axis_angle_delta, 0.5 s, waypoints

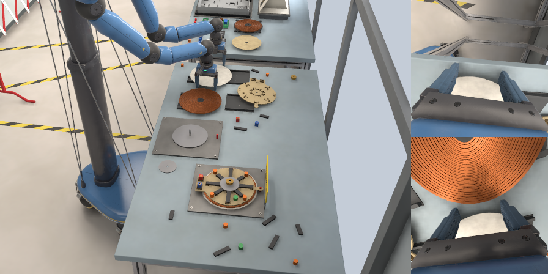R 445 182 880, 0 0 -100, -100 -1 0, 84. L 444 421 880, 0 0 -100, 100 1 0, 84. Base. Camera 862 -1694 2174, -17 74 -65, 98 22 0

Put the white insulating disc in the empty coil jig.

right position: 0.1 1.1 0.1; rotation: 0.83 -0.55 0.04 0.1
left position: -0.1 -1.1 0.0; rotation: 0.49 -0.32 -0.81 0.4
base: 0.0 0.0 0.0
